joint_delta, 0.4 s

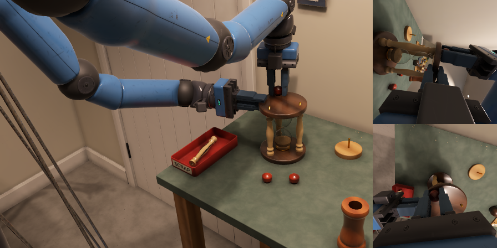R joints -20 48 44 0 -92 167, 658 -7 167, 0 0 -100, 54 -84 0, 23. L joints -2 18 51 101 -64 -24, 609 4 146, 45 -89 0, 0 0 100, 13. Torso joints 787. Base. Camera -96 -718 718, 46 72 -52, 79 -60 -12

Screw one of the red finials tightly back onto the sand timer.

R500500501500499490515 L500501499500500501487 B500500500
